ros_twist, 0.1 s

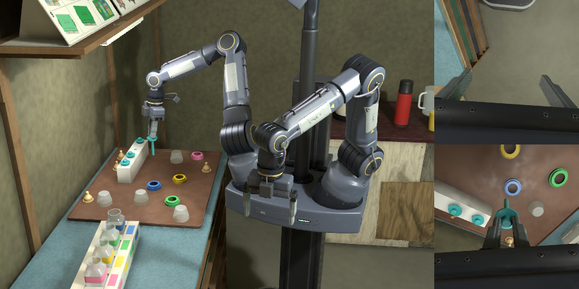R -32 -600 232, 11 -11 -99, 65 76 -1, 17. L 445 15 280, 0 0 -100, 0 100 0, 110. Base. Camera 1516 304 988, -84 -34 -41, -37 93 -1

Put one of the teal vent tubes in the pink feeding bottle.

right_twist: {linear: {x: 0.158, y: 0.189, z: 0.009}, angular: {x: 0.00, y: 0.00, z: 0.00}}
right_gripper: {position: 0.015}
left_twist: {linear: {x: 0.000, y: 0.000, z: 0.000}, angular: {x: 0.00, y: 0.00, z: 0.00}}
left_gripper: {position: 0.110}
cmd_vel: {linear: {x: 0.000, y: 0.000}, angular: {z: 0.00}}
